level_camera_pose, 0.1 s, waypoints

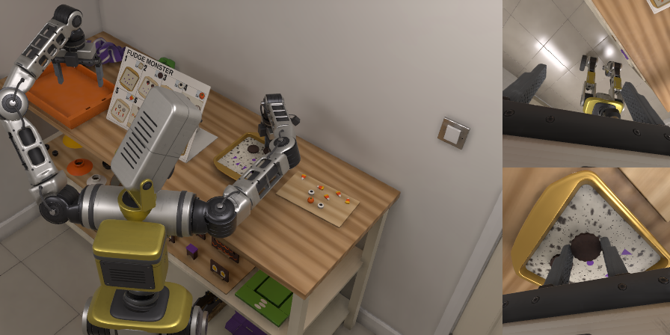R 122 1394 1595, 0 100 0, 27 0 -96, 41. L -471 1023 1456, 0 100 0, 100 0 -7, 110. Base. Camera 1477, 3 68 73, 100 -4 0
R531849649500600500527500404041 L382756614500600500600500493110 B500500500

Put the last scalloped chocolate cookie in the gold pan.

R531851649500600500527500404034
